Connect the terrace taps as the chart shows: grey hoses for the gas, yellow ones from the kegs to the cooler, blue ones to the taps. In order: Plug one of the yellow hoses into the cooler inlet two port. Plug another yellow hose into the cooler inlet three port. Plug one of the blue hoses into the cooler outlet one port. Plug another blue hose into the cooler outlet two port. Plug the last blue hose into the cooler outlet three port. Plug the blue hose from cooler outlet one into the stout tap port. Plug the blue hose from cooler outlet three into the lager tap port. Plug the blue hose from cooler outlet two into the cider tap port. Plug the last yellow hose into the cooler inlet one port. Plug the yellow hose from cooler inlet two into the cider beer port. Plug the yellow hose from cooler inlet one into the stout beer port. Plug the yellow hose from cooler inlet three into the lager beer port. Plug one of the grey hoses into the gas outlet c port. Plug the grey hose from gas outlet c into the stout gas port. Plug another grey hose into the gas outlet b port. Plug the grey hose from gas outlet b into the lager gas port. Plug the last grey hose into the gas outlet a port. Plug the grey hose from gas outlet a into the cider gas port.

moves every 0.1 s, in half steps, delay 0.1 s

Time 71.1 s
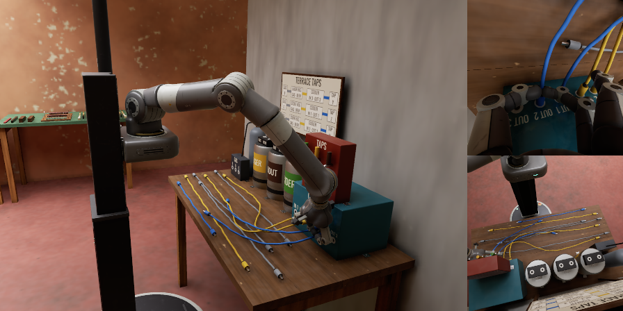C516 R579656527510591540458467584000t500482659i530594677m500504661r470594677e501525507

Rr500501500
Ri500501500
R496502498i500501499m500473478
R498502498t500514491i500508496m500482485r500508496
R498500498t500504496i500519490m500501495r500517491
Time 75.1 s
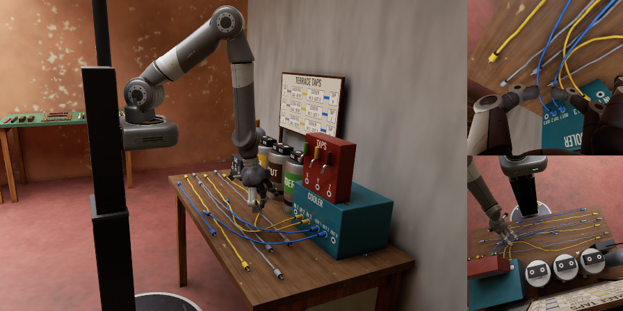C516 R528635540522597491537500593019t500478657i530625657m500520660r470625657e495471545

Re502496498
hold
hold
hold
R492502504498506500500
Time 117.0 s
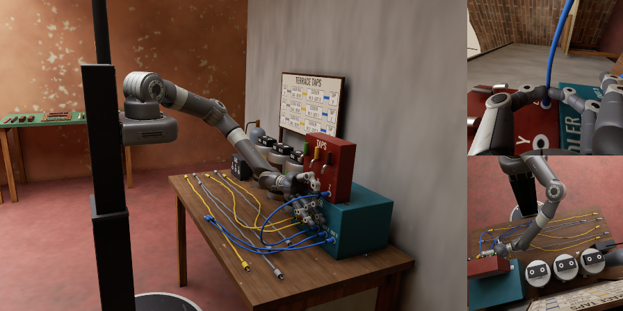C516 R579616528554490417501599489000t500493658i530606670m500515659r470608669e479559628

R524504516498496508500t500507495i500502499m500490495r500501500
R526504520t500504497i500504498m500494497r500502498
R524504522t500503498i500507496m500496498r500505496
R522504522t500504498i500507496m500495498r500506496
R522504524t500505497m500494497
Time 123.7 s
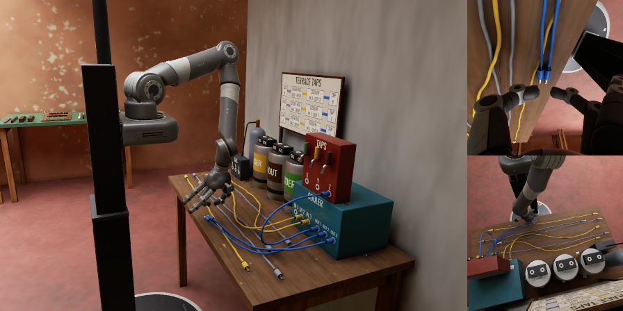C516 R479655585478597513420489441018t500478658i530623659m500519660r470625657e490498618

hold
hold
hold
R504510494502502498500
R510522488502504496500
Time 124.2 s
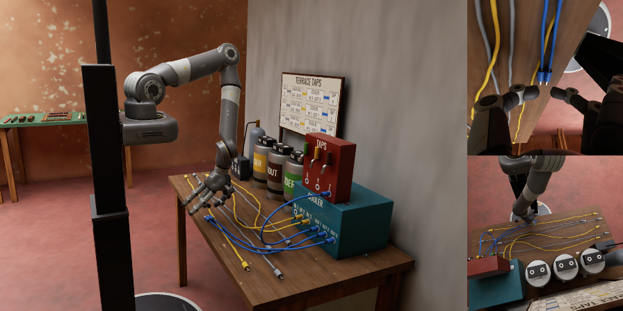C516 R479656585478597513420490441018t500478658i530623659m500519660r470625657e491499618

R518534484504504494500
R522544480506506494500
R518546482504506494500
R512540488504504496500
R506530496
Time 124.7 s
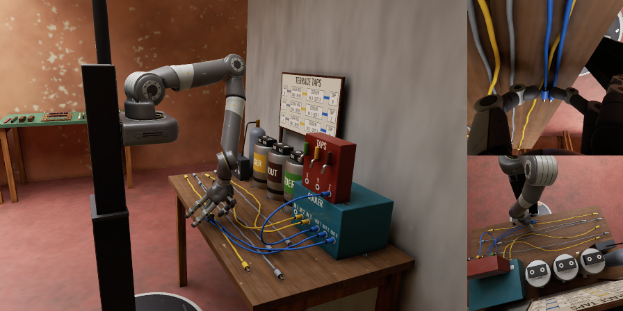C516 R484667581483597518417496444018t500478658i530623659m500519660r470625657e498510613

R502524498
R502514500
R502504502
R508500506
R514502510
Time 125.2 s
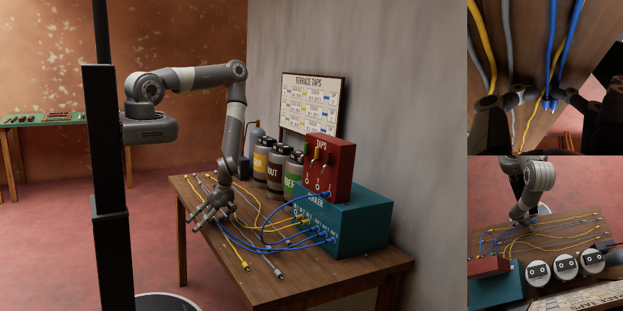C516 R485671581483597519417496445018t500478658i530623659m500519660r470625657e500516612

R518502514
R518502518
R516500520m500500501
R510500522
R502500520
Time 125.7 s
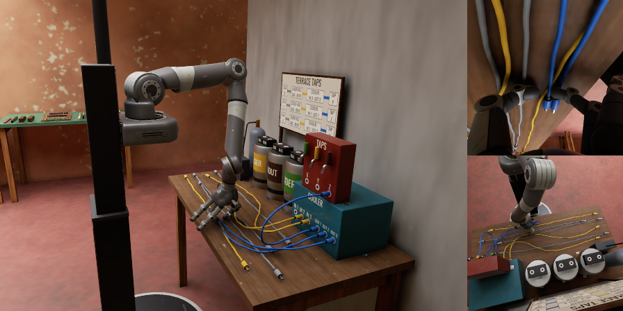C516 R489671586483597519417496445019t500478658i530623659m500520660r470625657e499514612

R494500514
R494500508
hold
hold
hold
R498500498t500505500i500502498m500494499
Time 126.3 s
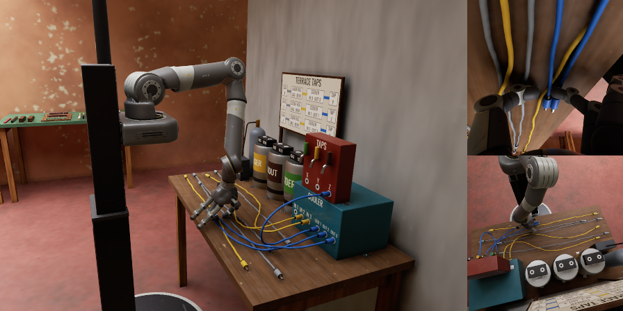C516 R488671588483597519417496445019t500478658i530623659m500520661r470625657e498513614

R496500496
R496500496
Rt500504500m500495500
Rm500495500
Rt500503500m500495500
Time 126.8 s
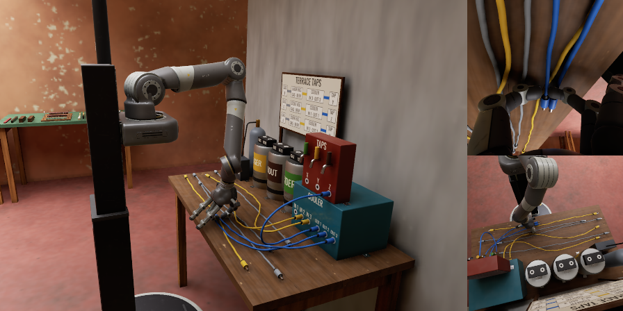C516 R488671588483597519417496445006t500484658i530622660m500513660r470625657e498514614

Rt500504500m500495500
R500498500t500504500m500495500
R500490500t500504500m500495500
R500482500t500505499m500494499
R500468500t500502498m500497498
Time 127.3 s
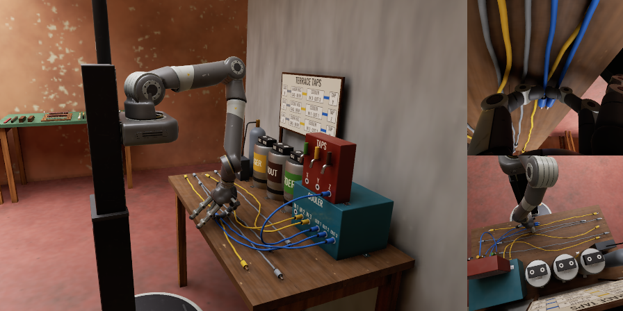C516 R488670588483597519417496445000t500486659i530622660m500510662r470625657e498513614

R500458500t500509494i500501499m500487491r500496503
R500462500t500515490i500497502m500477484r500493506
R500472500t500520486i500494505m500470477r500492506
R500486500500500500500i500493506m500471478r500492506
Ri500495504r500492506
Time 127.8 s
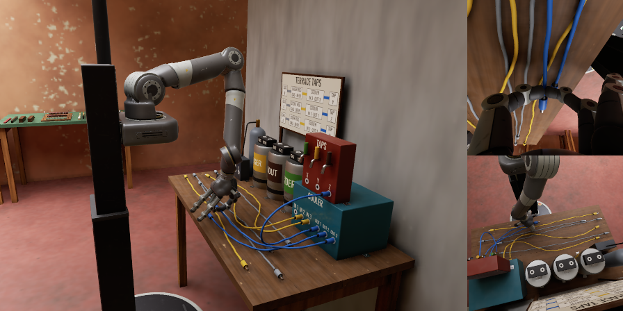C516 R488661587484597519417497445000t500487659i530615665m500509661r470617662e496503614

Ri500495503r500492505
Ri500496503r500492505
R502500500500502500500r500492505
R510500504500504500500i500501499r500493504
R522500510500510500500m500471478r500493504e500498498
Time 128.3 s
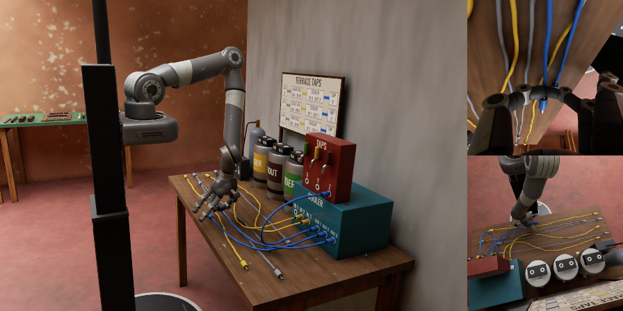C516 R488661588484597519416497446000t500487659i530608671m500509661r470605670e496503613

R538502517500518502500r500493504
R554502523500526502500r500494503
R574502529498534502500r500494503
R588504533498538502500
R586506535500536502500
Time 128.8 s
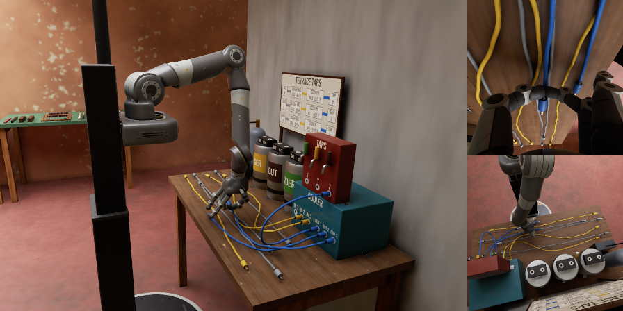C516 R503662594487597521406495467000t500487659i530603673m500509661r470596675e498501610

R572510529500532502500
R548526519500524502500
R526542510500514500500
R512542504
R504534502
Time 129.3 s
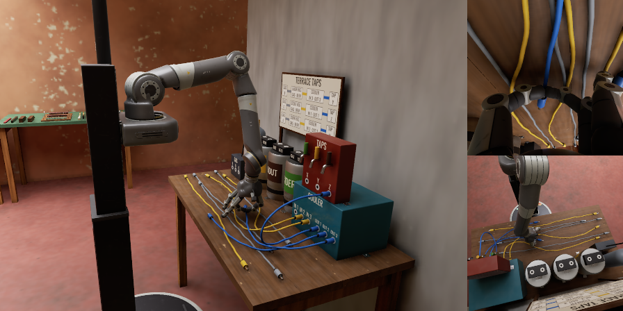C516 R517669600490597523401493489000t500487659i530603673m500509661r470594676e501507606

R500518500
Ri500503498
hold
hold
Rt500517488i500504498m500474481r500503499
Rt500507493i500506496m500488490r500514493
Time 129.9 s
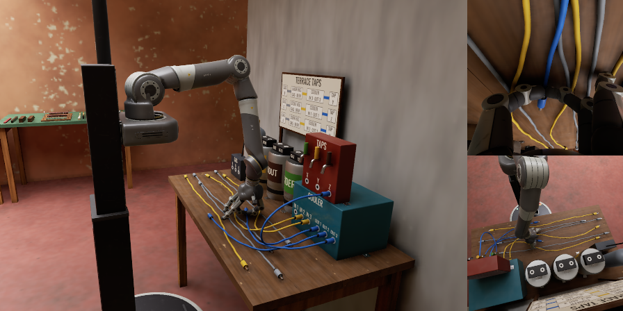C516 R518671600489597523401491489000t500487659i530606672m500509661r470594676e502511606

Rt500495497i500511492m500504497r500517491
Rt500491499i500515488m500510499r500520487
Rt500491500i500512490m500511500r500516489
Ri500506495r500513490
R500500500t500497500i500503497m500503500
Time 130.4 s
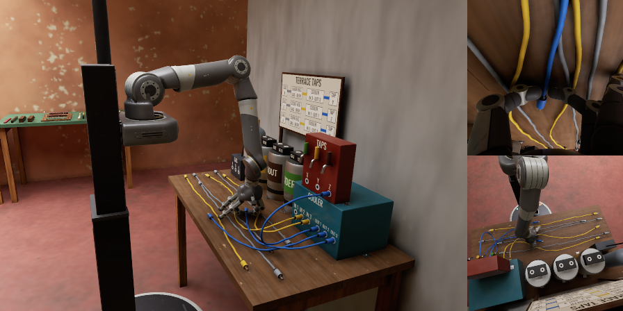C516 R517672600490597523401493489013t500480657i530622660m500517659r470617663e502511606

hold
Ri500502498m500499500
Rt500500501i500504497
hold
Ri500502498
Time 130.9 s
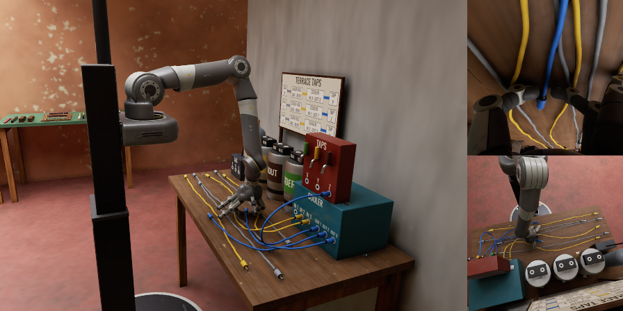C516 R517672600491597524401493489019t500478657i530623659m500520660r470624657e502511606

R500502502
R500502506
R498504510
R498502514
R498502516e492500514
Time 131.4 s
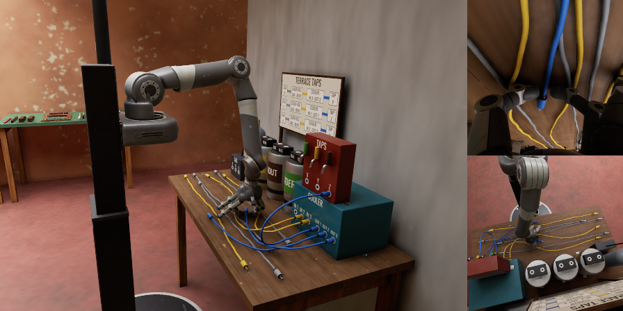C516 R517673601491597524401493489018t500478658i530625657m500519660r470624657e502512607

R498502516e490504518
R498502512e494500510
Rm500500501
hold
hold
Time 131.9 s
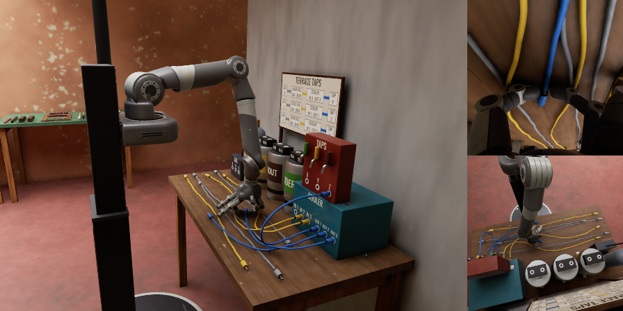C516 R517673604491597523401493489018t500478658i530625657m500519660r470624657e501512609

hold
hold
R500500498500516500500t500505500m500495500
R500502496500528500500
R498502496500520500500m500494500
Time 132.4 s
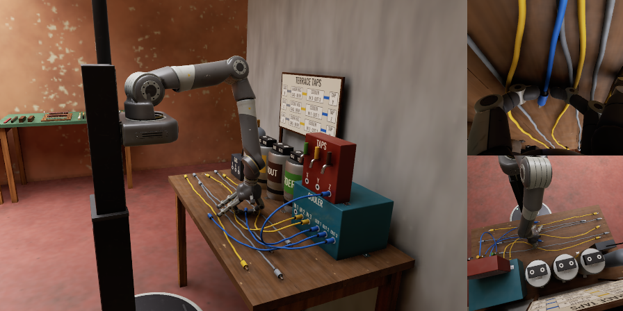C516 R517673604492597524400493493016t500479658i530625657m500518660r470624657e501511608

Rt500503500m500494499
Rt500503500m500494499
Rt500503500m500495500
Rt500499500m500495500
Rm500494500
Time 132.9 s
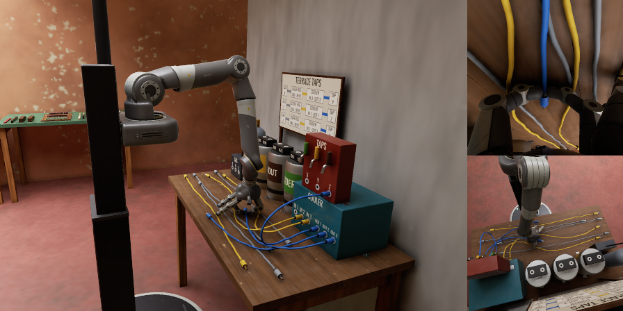C516 R517673604494597524400493502004t500484658i530625656m500511661r470624657e502511607

Rt500507496i500497503m500489493r500499501
R502498500t500514492i500493506m500480486r500495504
R502488500t500520488i500493506m500473479r500491507
R502472500t500517490i500492506m500476482r500492506
R500452500t500514492i500492506m500479486r500492506
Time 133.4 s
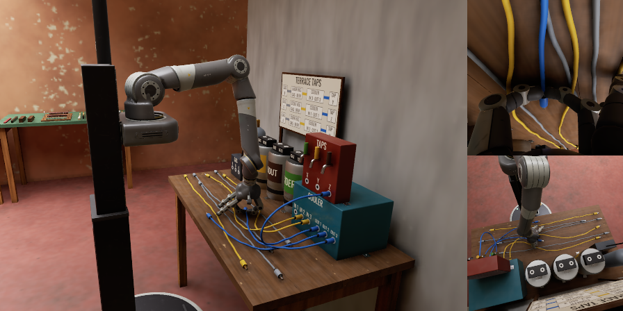C516 R517672604494597524400493502000t500486657i530620661m500507659r470619662e502510607

R500440500t500511494i500492506m500483490r500492505
R500446500t500509496i500492505m500487493r500492505
R500462500t500511494i500492505m500484490r500492505
R500480500t500511494i500492505r500492505
Rt500509495i500492505m500487492r500492505
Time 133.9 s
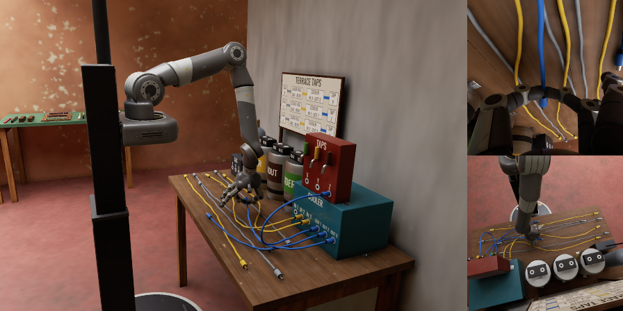C516 R517659604494597524400494502000t500486658i530608669m500508660r470607670e498498607

Ri500492505r500491504
Ri500494503r500494503
Rr500496502
R502496494496504498500r500498501
R504492488490508496500i500498501
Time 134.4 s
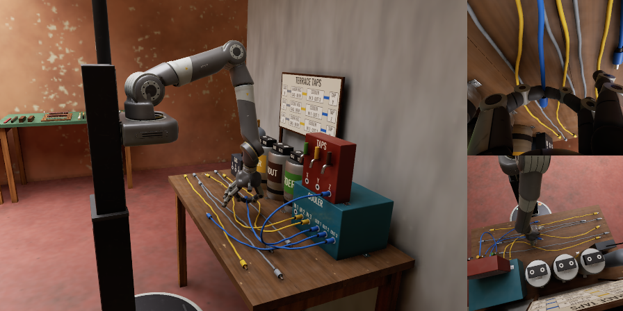C516 R517658604494597524400493502000t500486658i530597675m500508660r470596676e498497607

R508484482484514490500i500498501
R512480476478518486500
R512480476476518486500t500510495m500486491
R510482478478518488500t500511494m500483489
R512482478480516488500t500513492i500499500m500480487
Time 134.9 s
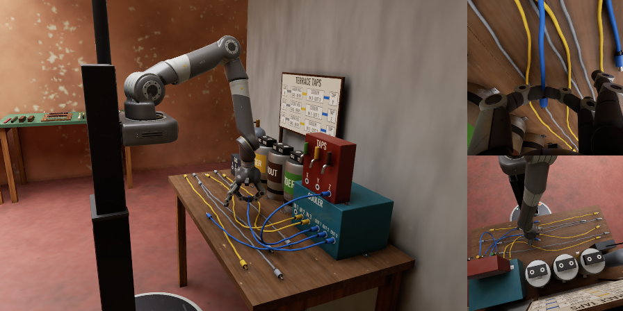C516 R520654598505599509401504515000t500486658i530596676m500508660r470595676e491492613

R510484478480516490500t500515491m500478485
R510484480480516490500t500513492i500499500m500480487r500499500
R512484480480516488500t500514491m500478485
R512484478478516488500t500516490m500475483
R510484480478516488500t500514491m500478485
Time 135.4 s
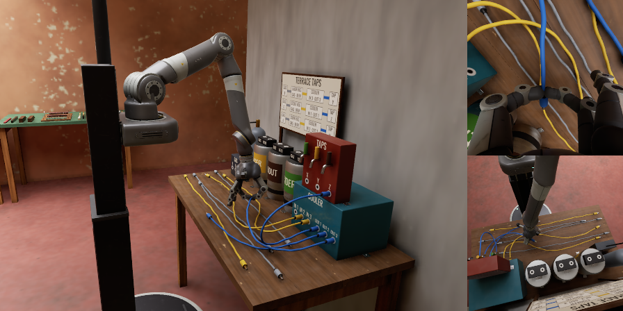C516 R523649592516598490406518529000t500486658i530594677m500508660r470594677e484489620

R510484478480514488500t500516490m500476483
R510486478480514488500t500518489m500474481r500501500
R510486480480516488500t500515491i500499500m500478485r500499501
R510486478480516490500t500512493i500498501m500482489
R512484476480516488500t500512493i500499500m500481488r500499500
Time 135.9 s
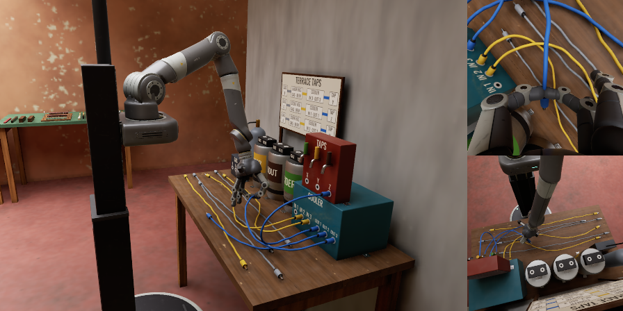C516 R526645585524592469414535537000t500488657i530594677m500506659r470594677e481488622

R512484476480516488500t500509495i500499501m500486492r500498500
R512484478480514488500r500500499
R514484474478514486500t500509495i500501500r500501500
R521478462472518478500t500508495m500487492
R527470450466520470500t500509494m500486491r500501500
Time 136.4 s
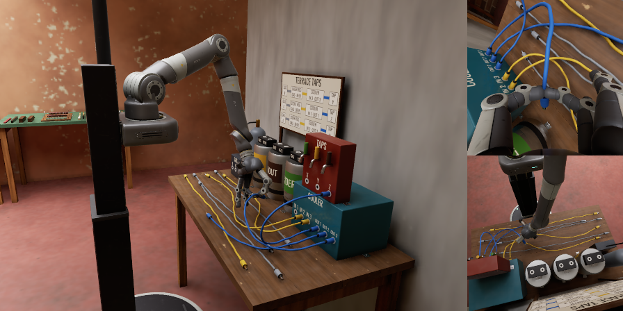C516 R530640578528581449425552541000t500488658i530593677m500506660r470593677e480491624

R531466442463516463500t500511493i500501499m500483489r500501500
R535464438463512459500t500513492m500481487
R539462435463506457500t500514491i500501499m500478485e461596553
R539462431465502456500t500516489m500476482
R539464429467496456500t500517488m500474480
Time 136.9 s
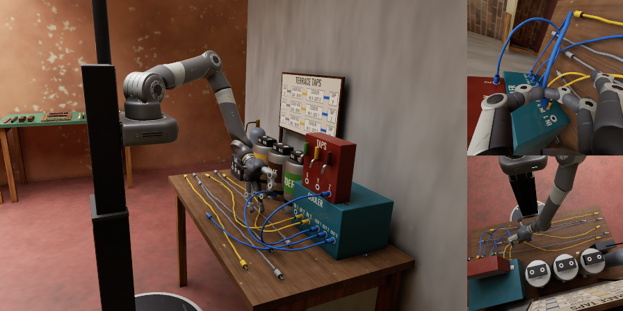C516 R539630561541548423453584527000t500488658i530594676m500506660r470595677e471509638

R539464429467492456500
R541464433467490456500m500474481
R541468437469490460500
R551476451476492468500
R560484469484494478500
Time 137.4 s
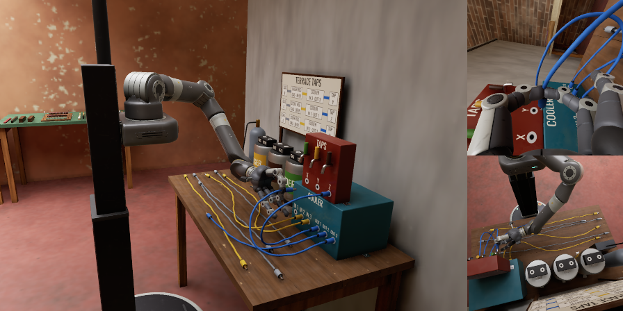C516 R551619542556503417491600498000t500488658i530594676m500506659r470594677e463543644

R554490485492496490500
R540496495496498498500
R522498500t500516489m500476483r500499500
R508500500t500513492i500497502m500480487r500497501
Rt500510494i500495502m500485491r500496502
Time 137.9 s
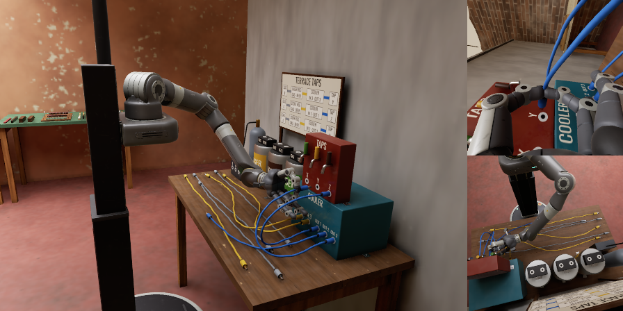C516 R563616538558491419502599490000t500488658i530594676m500506659r470594677e468554638

Rt500508495i500497501m500487493r500498501
Ri500501500r500500499
Ri500503499r500502499
Rr500503499
Ri500501499
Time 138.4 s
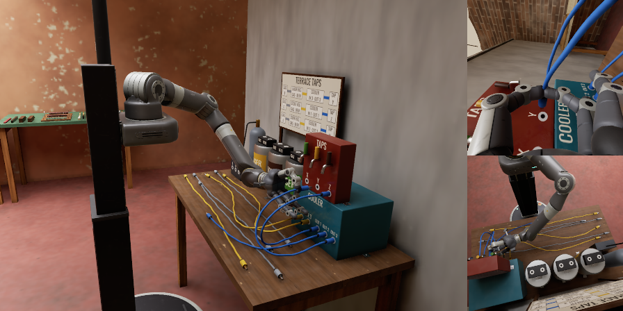C516 R563617538558491419502599490000t500487658i530593677m500506660r470592677e468554638

Ri500501499
R502500502
R508500506498496502500i500501500
R514500510496494504500
R516502512496492506500
R516502512496492506500
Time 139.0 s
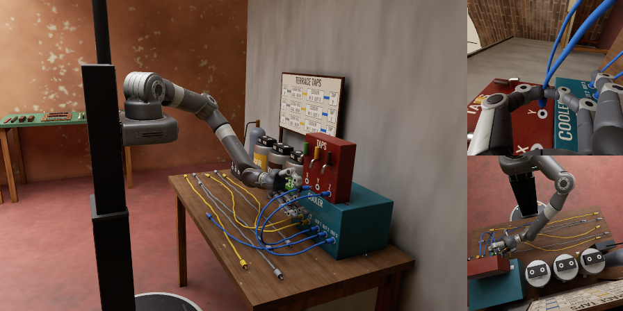C516 R565617540560491421500599489000t500487658i530594676m500506660r470594677e467554639

R516500506
R516498500498498502500
R516500498
R516500500
R514500504500500502500
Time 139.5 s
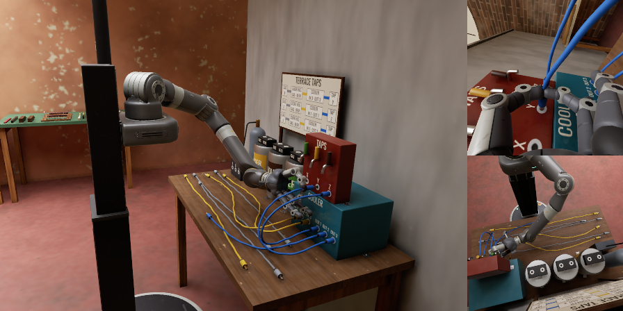C516 R570617541563491423498599486000t500487658i530594676m500506660r470594677e468556637

R512500506500500504500
R508500504
Rt500511493m500484490r500501499
R506502502t500512492m500482488
R506502504t500514491m500479486
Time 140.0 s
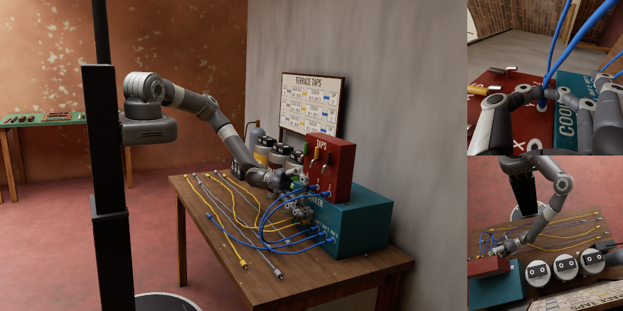C516 R571617542563492423496599486000t500487658i530594676m500506660r470594677e469555637

Rt500516490m500477484
Rt500518488m500474481
R514502506
R522502510498500502500
R526502512498500504500
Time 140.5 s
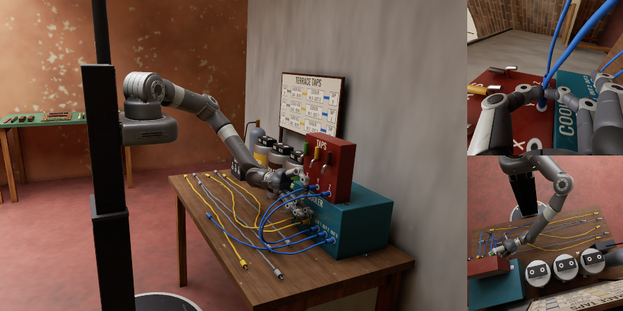C516 R572617542563492423496599486000t500488658i530594676m500506659r470595676e469555637

R528504514
R530504518
R528504516
R526504518
hold
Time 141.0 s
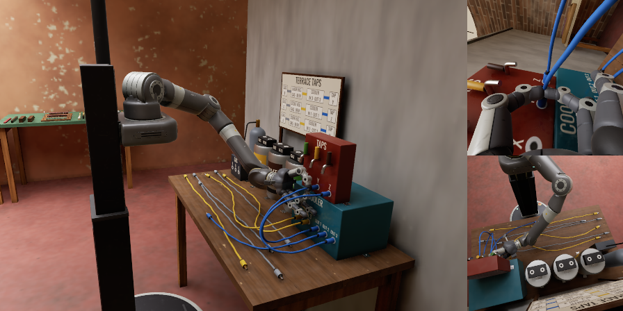C516 R574617543563491423496599485000t500488658i530594676m500506659r470595676e471555636

R526506518
hold
hold
R518504514
R508504508500498502500
R500502504
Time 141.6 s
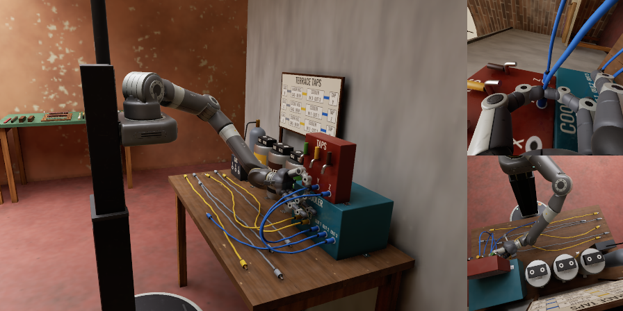C516 R574617543564492423496599486000t500488658i530594676m500506659r470595676e471555636

R494502500
R494502498500502500500m500474481
R494500498
R496500498
hold
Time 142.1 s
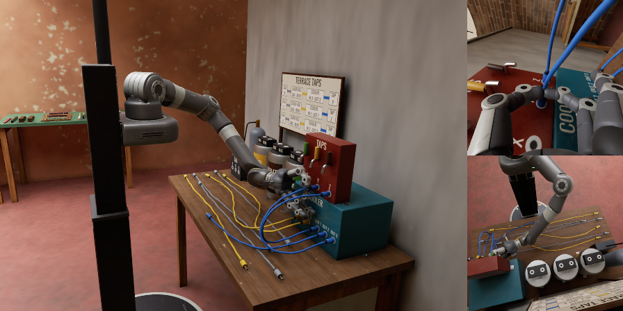C516 R573617543564492423496599486000t500488658i530594676m500506659r470595676e470555637

Ri500501500
Rt500512491i500508496m500483487r500508497
R498500498t500500497i500517491m500500496r500517491
R500500500t500491501i500522486m500512501r500521487
Rt500490500i500520486m500514501r500516489
